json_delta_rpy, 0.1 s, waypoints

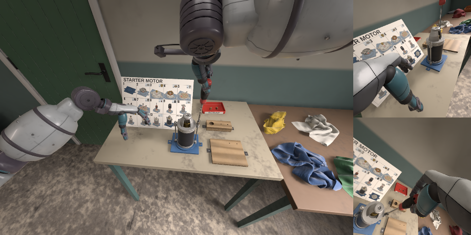R 644 -55 367, 10 -21 -97, 98 -16 14, 10, tips 9 37 152, 26 78 154, 9 55 79. L 618 244 126, -18 -25 -95, -81 58 0, 111, tips 21 8 153, 34 -123 155, 9 -124 154. Base. Camera 206 7 611, 72 7 -69, 9 -100 0

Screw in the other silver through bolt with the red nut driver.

{"right": {"position": {"x": -0.6, "y": 1.2, "z": -0.1}, "rotation": {"roll": -0.3, "pitch": 0.7, "yaw": -0.1}, "grip": 0.00, "thumb": {"thumb_x": 14.1, "thumb_y": 21.9, "thumb_z": -5.9}, "index": {"index_x": 1.1, "index_y": -17.8, "index_z": -5.8}, "middle": {"middle_x": 0.0, "middle_y": 1.3, "middle_z": -3.2}}, "left": {"position": {"x": 0.9, "y": 0.4, "z": -0.9}, "rotation": {"roll": -0.7, "pitch": 0.1, "yaw": 0.2}, "grip": 0.94, "thumb": {"thumb_x": -0.2, "thumb_y": -0.5, "thumb_z": 0.4}, "index": {"index_x": -0.2, "index_y": -0.2, "index_z": 0.0}, "middle": {"middle_x": 0.0, "middle_y": 0.2, "middle_z": 0.0}}, "base": {"forward": 0.3, "left": -0.5, "turn_left": 0.0}}
